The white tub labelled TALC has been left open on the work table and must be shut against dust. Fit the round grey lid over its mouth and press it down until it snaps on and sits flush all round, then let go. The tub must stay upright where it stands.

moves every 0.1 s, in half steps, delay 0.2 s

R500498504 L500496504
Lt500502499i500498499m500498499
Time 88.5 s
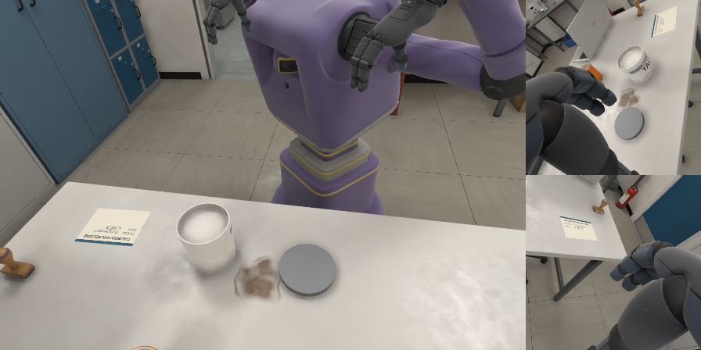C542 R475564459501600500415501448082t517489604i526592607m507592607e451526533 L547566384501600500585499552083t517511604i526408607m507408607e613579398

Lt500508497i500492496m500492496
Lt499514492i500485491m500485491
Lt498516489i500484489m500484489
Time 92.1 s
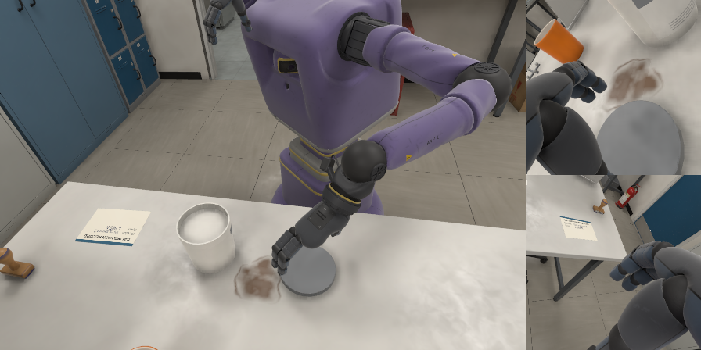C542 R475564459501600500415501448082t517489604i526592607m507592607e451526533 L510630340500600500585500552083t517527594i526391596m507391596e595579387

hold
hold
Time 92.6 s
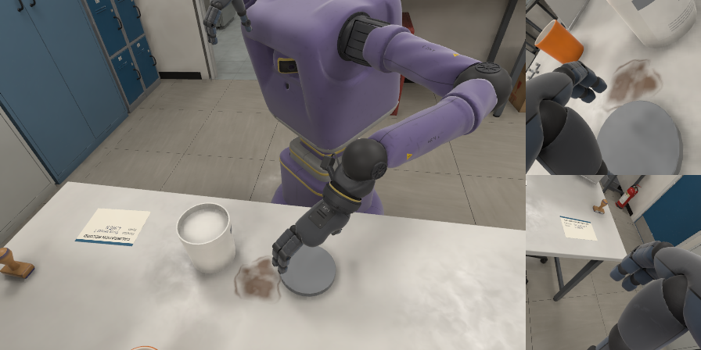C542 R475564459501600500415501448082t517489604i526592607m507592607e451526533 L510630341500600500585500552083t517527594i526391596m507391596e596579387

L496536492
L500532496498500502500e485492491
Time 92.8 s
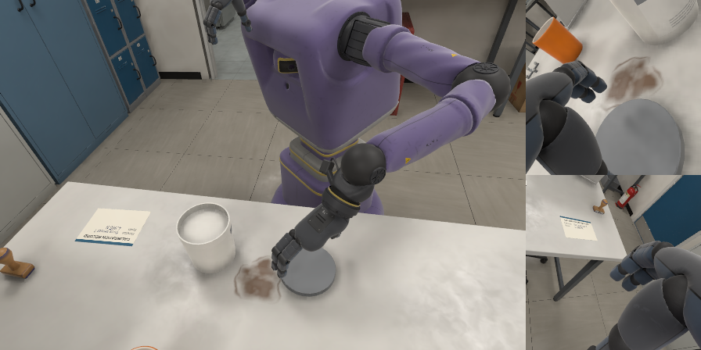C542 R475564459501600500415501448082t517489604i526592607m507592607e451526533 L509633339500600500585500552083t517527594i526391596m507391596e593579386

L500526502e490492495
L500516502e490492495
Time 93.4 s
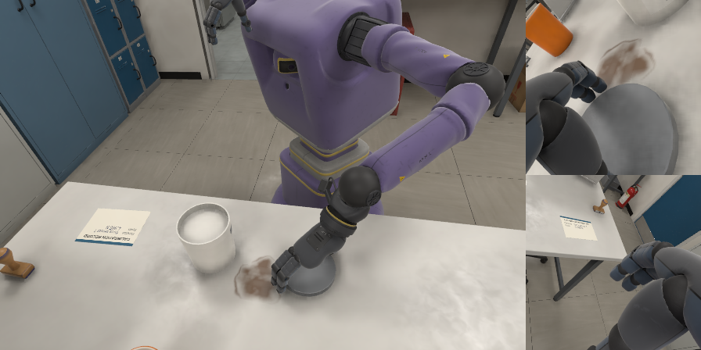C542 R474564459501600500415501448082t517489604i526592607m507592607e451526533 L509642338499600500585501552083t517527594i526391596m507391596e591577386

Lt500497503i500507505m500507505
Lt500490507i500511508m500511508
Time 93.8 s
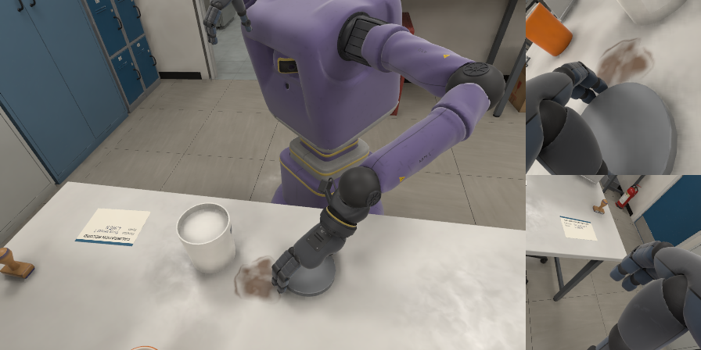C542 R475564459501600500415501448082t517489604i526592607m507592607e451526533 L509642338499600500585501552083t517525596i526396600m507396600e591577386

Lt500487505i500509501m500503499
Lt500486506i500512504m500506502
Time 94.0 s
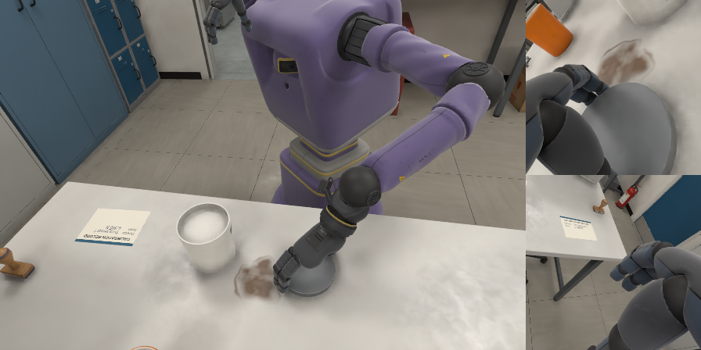C542 R475564459501600500415501448082t517489604i526592607m507592607e451526533 L509642338499600500585501552083t517523597i526396599m507396599e591577386

Li500512504m500506503
Lt500487506i500513504m500506503
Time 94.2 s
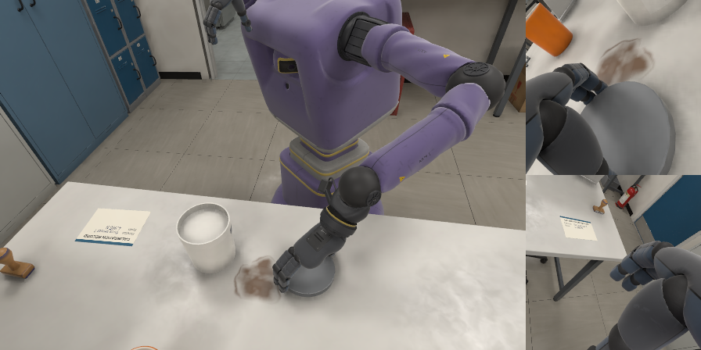C542 R475564459501600500415501448082t517489604i526592607m507592607e451526533 L509642338500600500585501552083t517521598i526397599m507397599e591577386

Lt500487505
hold
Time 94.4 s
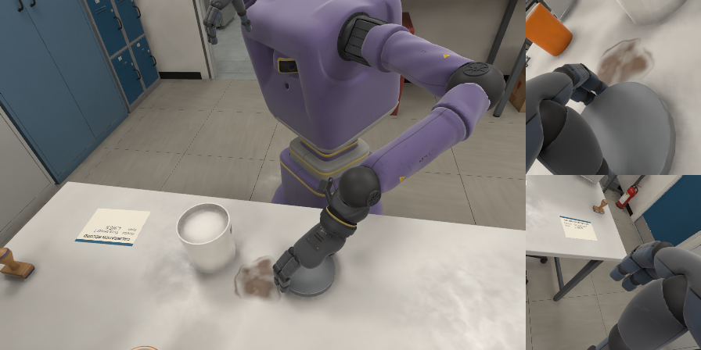C542 R475564459501600500415501448082t517489604i526592607m507592607e451526533 L509642338500600500585500552083t517521598i526398600m507398600e591577386

hold
L500494502
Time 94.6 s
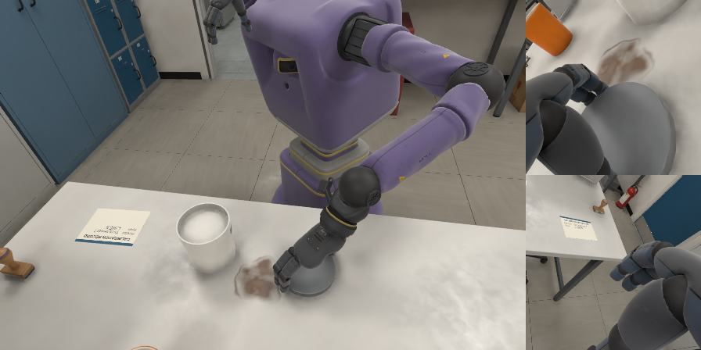C542 R475564459501600500415501448082t517489604i526592607m507592607e451526533 L509642338500600500585500552083t517521598i526398600m507398600e591577386

L500492502
L500488504
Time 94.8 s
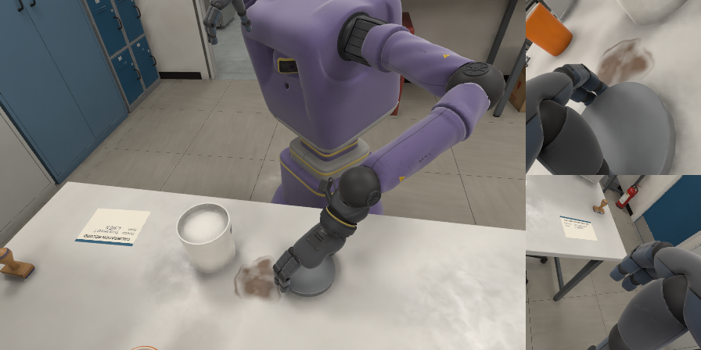C542 R475564459501600500415501448082t517489604i526592607m507592607e451526533 L509642338500600500585500552083t517520598i526398600m507398600e591577386

L502484504
L502472504
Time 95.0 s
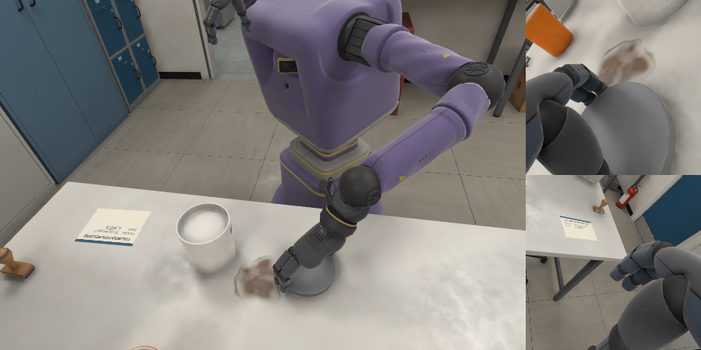C542 R475564459501600500415501448082t517489604i526592607m507592607e451526533 L509641338500600500585501552083t517520598i526398600m507398600e591577386

L496456504
L484438507
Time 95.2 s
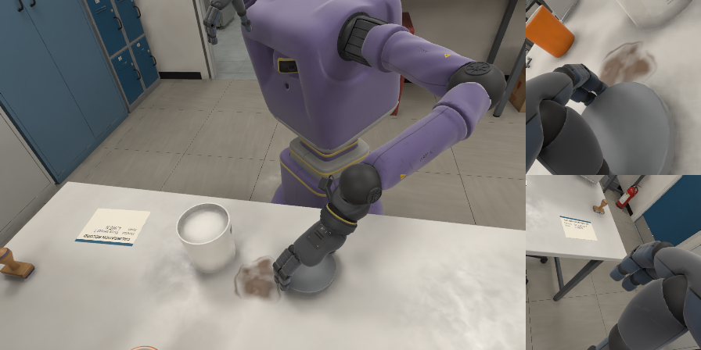C542 R475564459501600500415501448082t517489604i526592607m507592607e451526533 L509639338499600500585501552083t517520599i526398600m507398600e592577386

L473424512
L461414514
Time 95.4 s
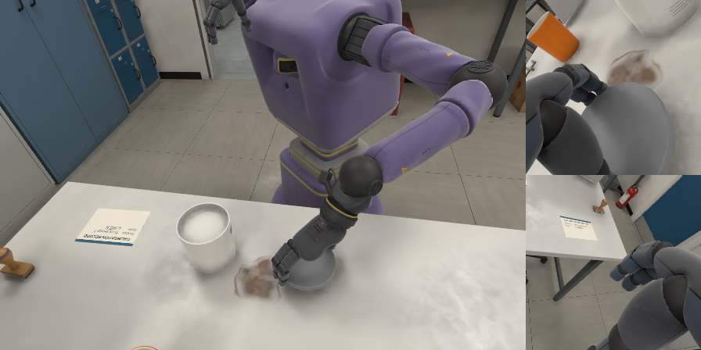C542 R475564459501600500415501448082t517489604i526592607m507592607e451526533 L507633338499600500585501552083t517520599i526398600m507398600e592576386

L451410517
L441416519
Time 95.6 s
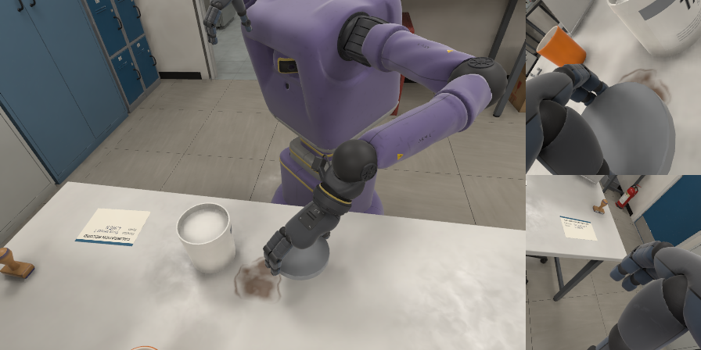C542 R475564459501600500415501448082t517489604i526592607m507592607e451526533 L504626339499600499585501552083t517520599i526398600m507398600e591575386

L431426522500500502500t500489504m500506502e439446491
L417446525
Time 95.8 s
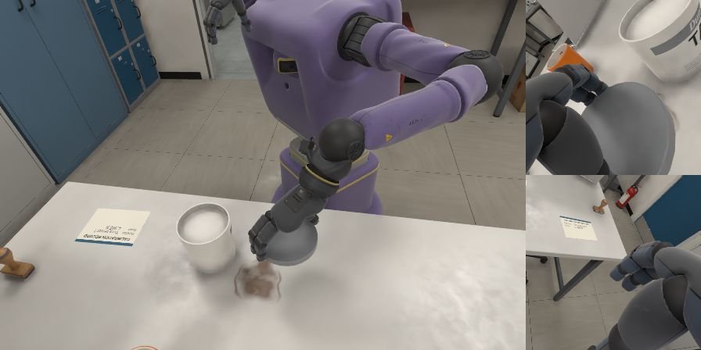C542 R475564459501600500415501448082t517489604i526592607m507592607e451526533 L499617341500600499585501552083t517520599i526398600m507398600e588572385

L409464527
L406484529
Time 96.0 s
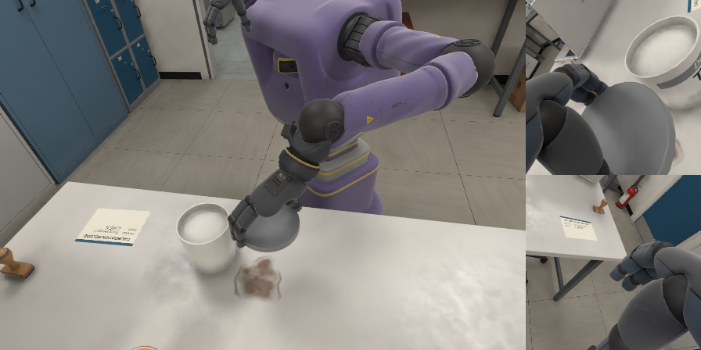C542 R475564459501600500415501448082t517489604i526592607m507592607e451526533 L488609343499600499585501552083t517520598i526398600m507398600e578563383

L407492527
L419498525498500502500
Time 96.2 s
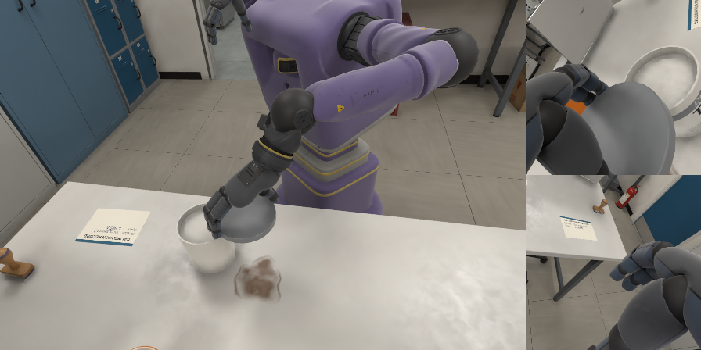C542 R474564459501600500415501448082t517489604i526592607m507592607e451526533 L477607346499600500585501552083t517520598i526398600m507398600e568559383

L435500520
L455502515
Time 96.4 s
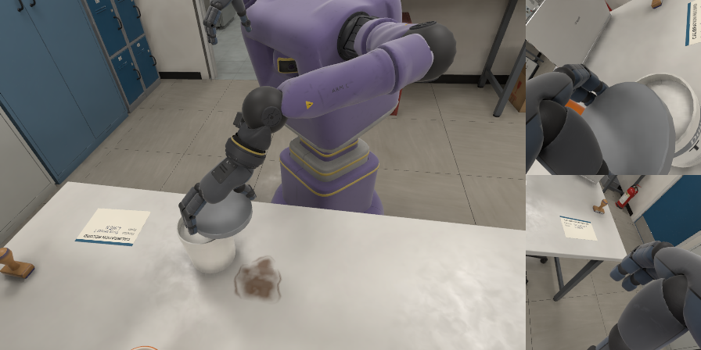C542 R474564459501600500415501448082t517489604i526592607m507592607e451526533 L470607348499600500585501552083t517520598i526398600m507398600e564557384

L469502512
L484500509
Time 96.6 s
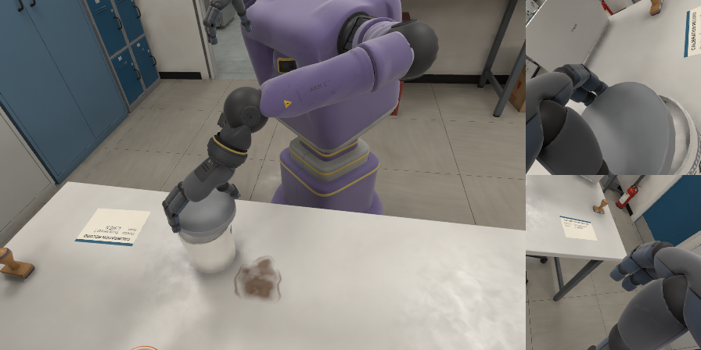C542 R474564459501600500415501448082t517489604i526592607m507592607e451526533 L463608350499600499585502552083t517520598i526398600m507398600e557556384

Lt499490504i500513503
hold
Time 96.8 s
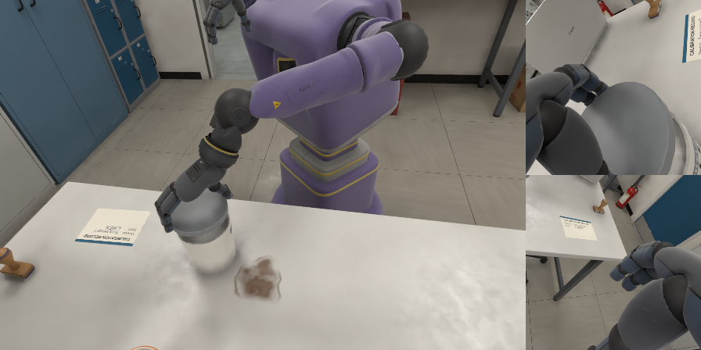C542 R474564459501600500415501448082t517489604i526592607m507592607e451526533 L460608351499600499585502552083t517520598i526398600m507398600e552555385

hold
hold
L502506504
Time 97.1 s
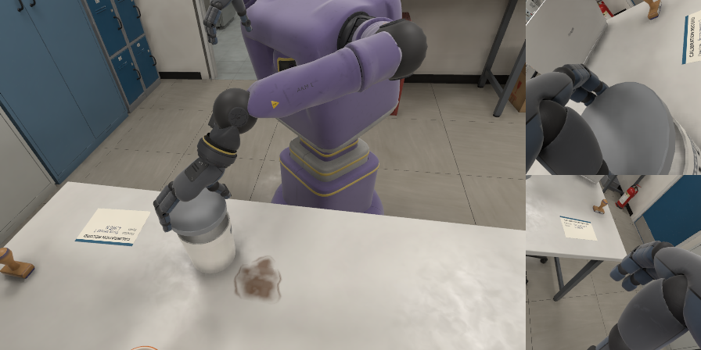C542 R475564459501600500415501448082t517489604i526592607m507592607e451526533 L460608351499600499585502552083t517520598i526398600m507398600e552555385

L504516506498500498500
L506520506
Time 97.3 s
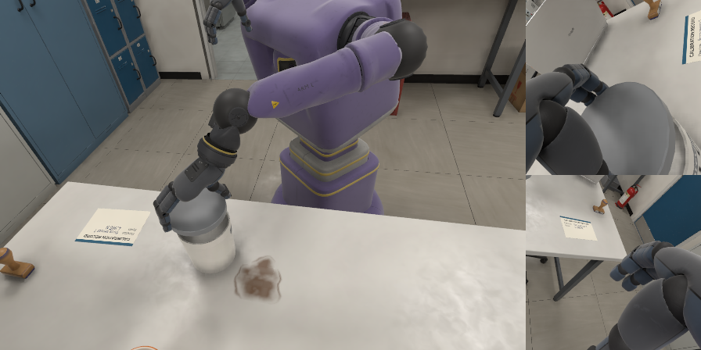C542 R475564459501600500415501448082t517489604i526592607m507592607e451526533 L460608351498600499585502552083t517520598i526398600m507398600e552555385

L504516506498500498500
L502512504
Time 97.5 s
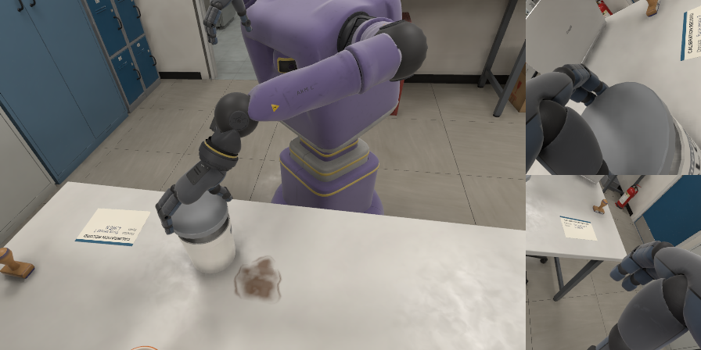C542 R475564459501600500415501448082t517489604i526592607m507592607e451526533 L461611351499600498585502552083t517520598i526398600m507398600e553556385

L502508504
L502506504
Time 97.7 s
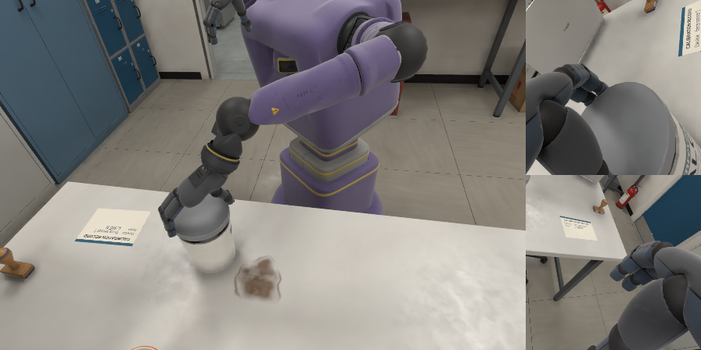C542 R475564459501600500415501448082t517489604i526592607m507592607e451526533 L461613351500600498585501552083t517520598i526398600m507398600e553556385

L502508504t499491504i500513504m500507503
L500510502
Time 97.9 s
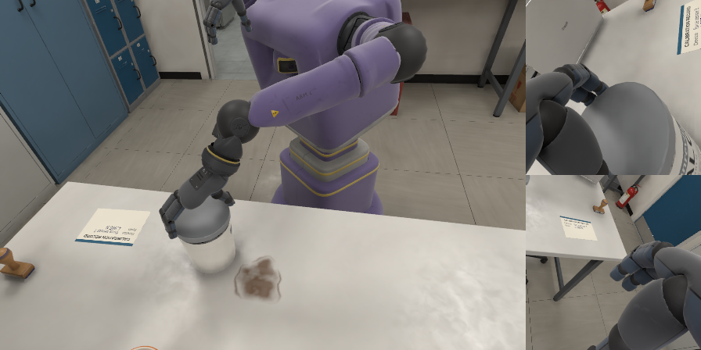C542 R475564459501600500415501448082t517489604i526592607m507592607e451526533 L461614351500600498585501552083t517520598i526398600m507398600e553557384

L500510502
L502512504
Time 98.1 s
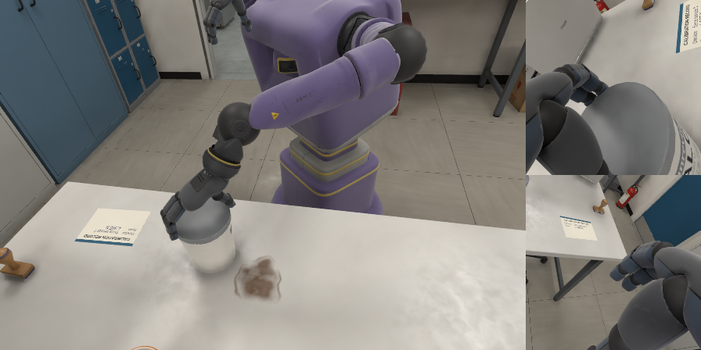C542 R475564459501600500415501448082t517489604i526592607m507592607e451526533 L461616351500600498585501552083t517520598i526399600m507399600e552557384

L502518504
L502524502
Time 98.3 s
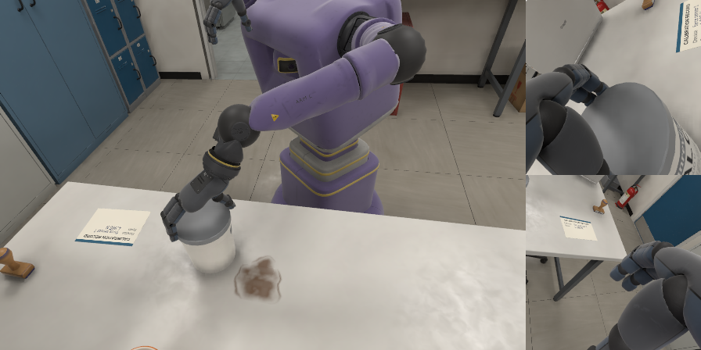C542 R475564459501600500415501448082t517489604i526592607m507592607e451526533 L461616351499600497585502552083t517521598i526399600m507399600e552557384

L502528502
L502528502t501485506i500510503m500504501
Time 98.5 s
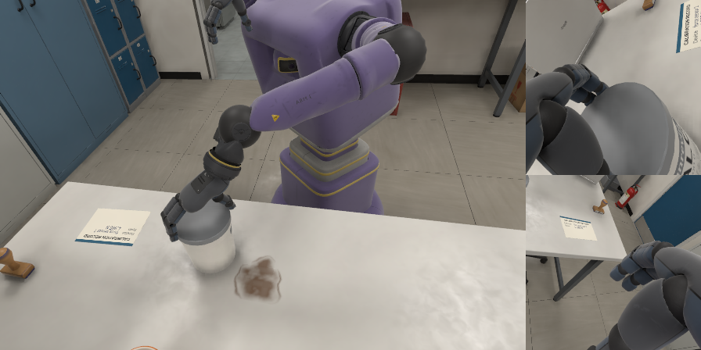C542 R475564459501600500415500448082t517489604i526592607m507592607e451526533 L461616351499600497585503552083t516521598i526399600m507399600e552557384

L502526502
L502518502
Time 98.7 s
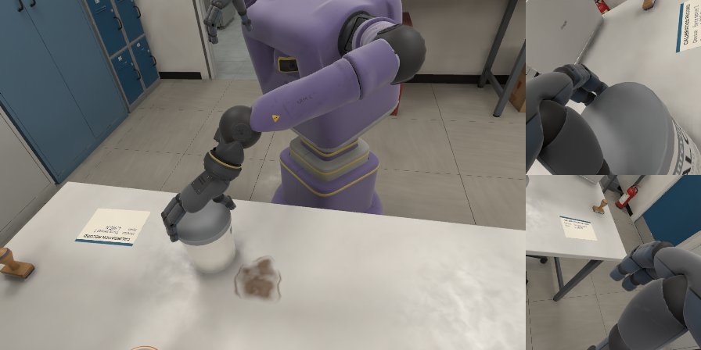C542 R475564459501600500415500448082t517489604i526592607m507592607e451526533 L461616351499600497585503552083t516521598i526399600m507398600e552558384

L502508502
L502500502
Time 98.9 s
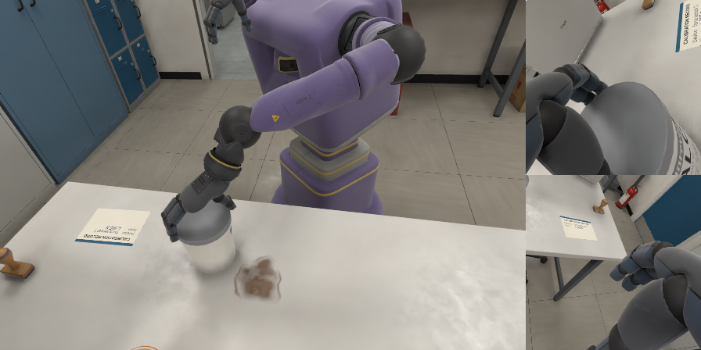C542 R475564459501600500415500448082t517489604i526592607m507592607e451526533 L461616351499600497585502552083t516521598i526398600m507398600e552558384

R502496502 L502494502
L502492502
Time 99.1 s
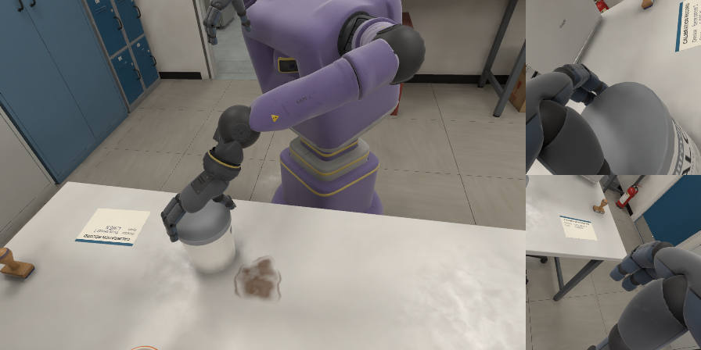C542 R474564459501600500415501448082t517489604i526592607m507592607e451526533 L461616351500600498585501552083t516521598i526398600m507398600e552557384

hold
L502494504
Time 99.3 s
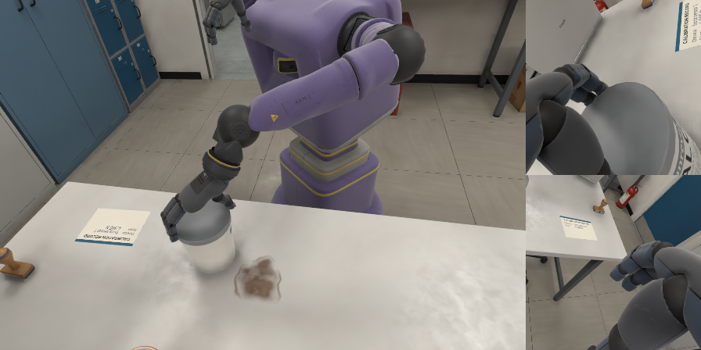C542 R474564459501600500415501448082t517489604i526592607m507592607e451526533 L461616351500600498585501552083t517520599i526398600m507398600e552557384

hold
Lt499490504i500508502m500504501
Lt500497501i500503501m500501500
L500496504t499501499i500499499m500499499
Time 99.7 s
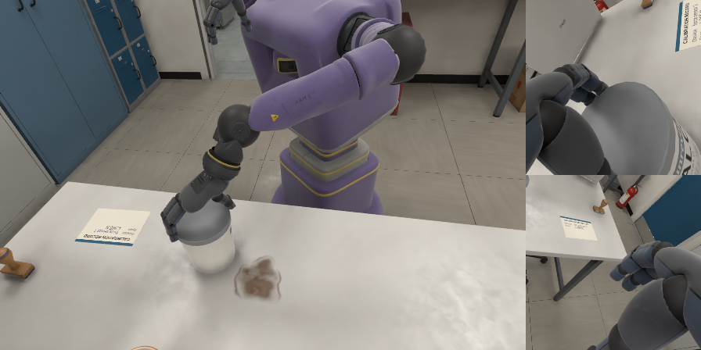C542 R475564459501600500415501448082t517489604i526592607m507592607e451526533 L461616351500600498585501552083t517520599i526397599m507397599e552557384

Lt499503498i500497498m500497498
Lt499504497i500496497m500496497
L500494502
L502494502t500502498i500499499m500499499
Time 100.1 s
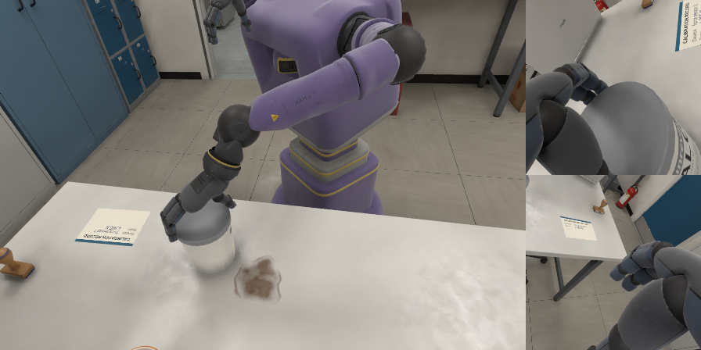C542 R475564459501600500415501448082t517489604i526592607m507592607e451526533 L461616351500600498585501552083t517522597i526395598m507395598e552557384

L502486504
L502474504t501501499
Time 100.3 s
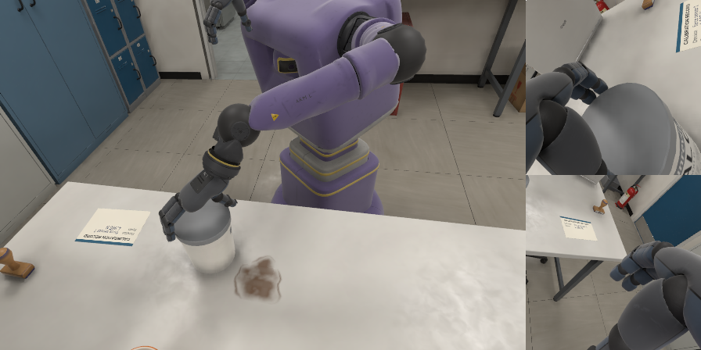C542 R475564459501600500415501448082t517489604i526592607m507592607e451526533 L461616351500600498585501552083t517525595i526393597m507393597e552557384

L502456504i500499500m500499500
L506440506t500501500
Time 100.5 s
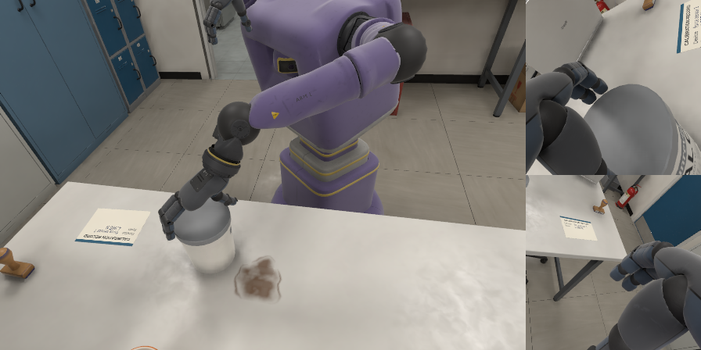C542 R475564459501600500415501448082t517489604i526592607m507592607e451526533 L461614351500600498585501552083t517525595i526393597m507393597e552557384

L517424513t500501500
L529418522
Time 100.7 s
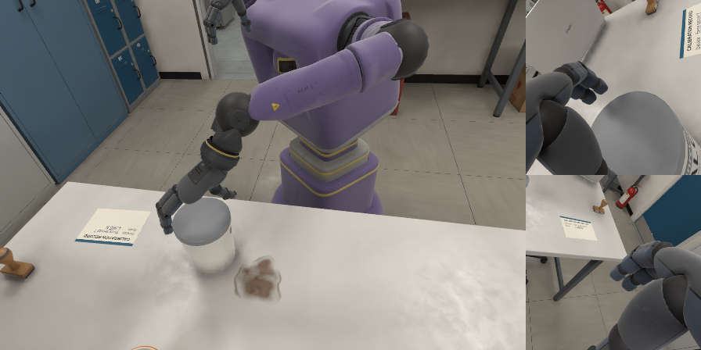C542 R475564459501600500415501448082t517489604i526592607m507592607e451526533 L461609351500600498585501552083t517526594i526393597m507393597e553555385

L538424526
L540438526e538492502
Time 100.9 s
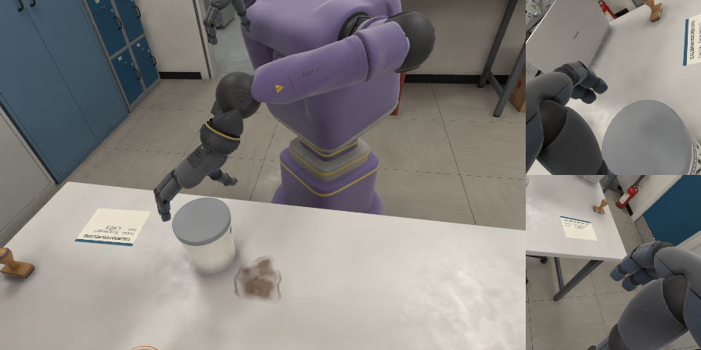C542 R475564459501600500415501448082t517489604i526592607m507592607e451526533 L463601352500600497585502552083t517526595i526392597m507392597e555553385

L533454520
L523466517
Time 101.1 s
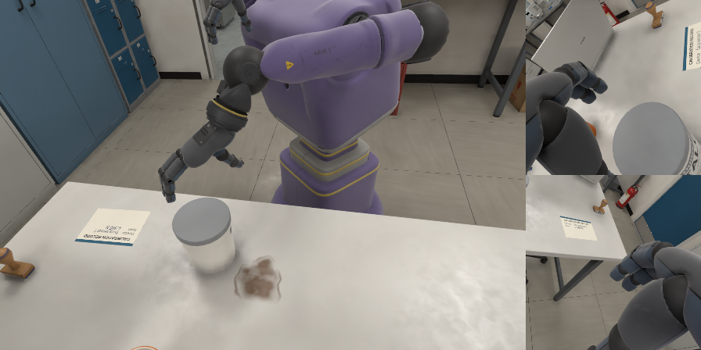C542 R475564459501600500415501448082t517489604i526592607m507592607e451526533 L469592356500600497585502552083t517527594i526392597m507392597e562550386

L513478511
hold
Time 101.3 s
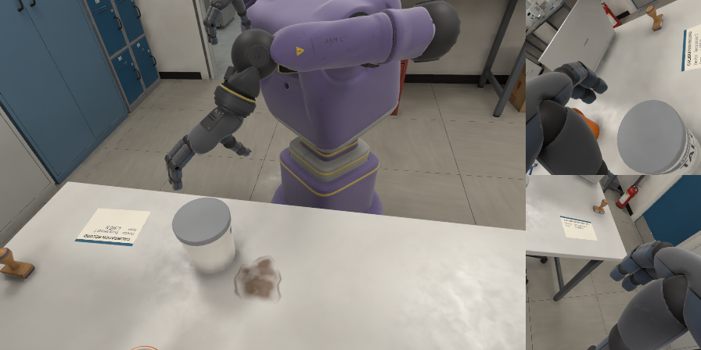C542 R475564459501600500415501448082t517489604i526592607m507592607e451526533 L471588357500600497585502552083t517527594i526392597m507392597e565549386

hold
hold
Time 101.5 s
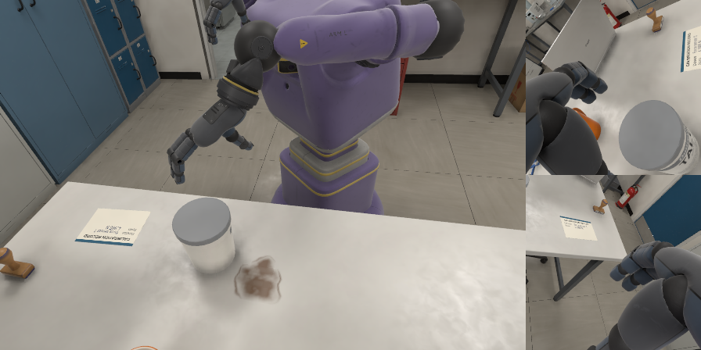C542 R475564459501600500415501448082t517489604i526592607m507592607e451526533 L472587358500600497585502552083t517527594i526392597m507392597e566549386

hold
hold
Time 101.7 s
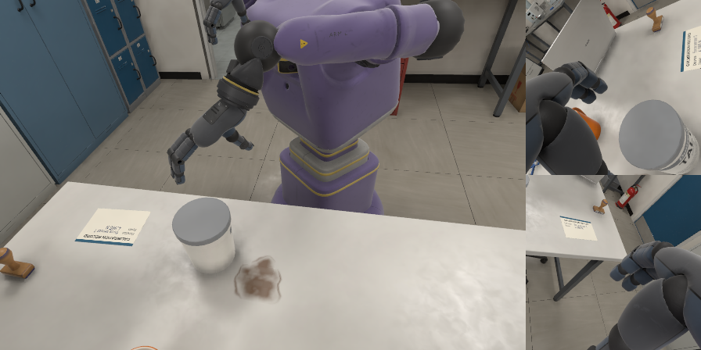C542 R475564459501600500415501448082t517489604i526592607m507592607e451526533 L472587357500600497585501552083t517527594i526392597m507392597e566549386

hold
hold
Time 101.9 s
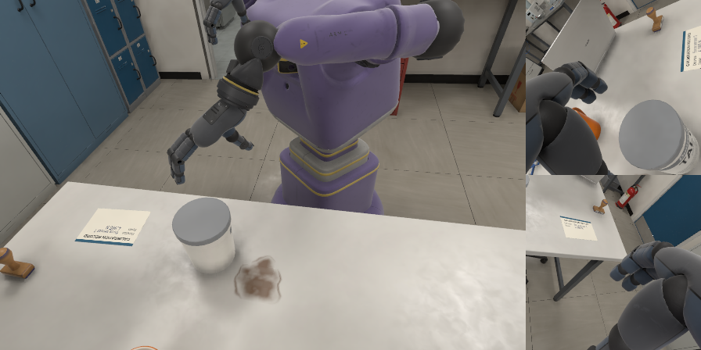C542 R475564459501600500415501448082t517489604i526592607m507592607e451526533 L472587358500600497585501552083t517527594i526392597m507392597e566549386

hold
hold
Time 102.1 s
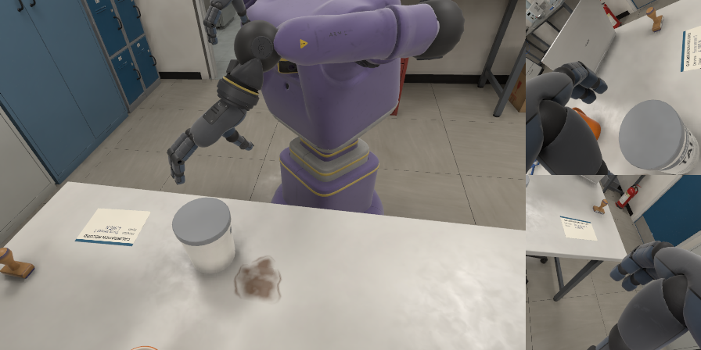C542 R475564459501600500415501448082t517489604i526592607m507592607e451526533 L472587357500600497585501552083t517527594i526392597m507392597e566549386

hold
hold
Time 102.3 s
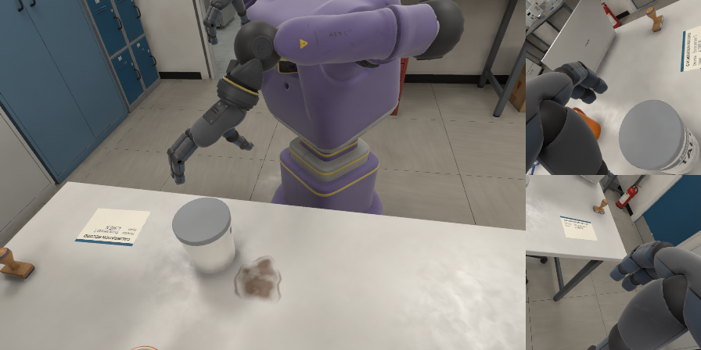C542 R475564459501600500415501448082t517489604i526592607m507592607e451526533 L472587357500600497585501552083t517527594i526392597m507392597e566549386

hold
hold
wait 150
done
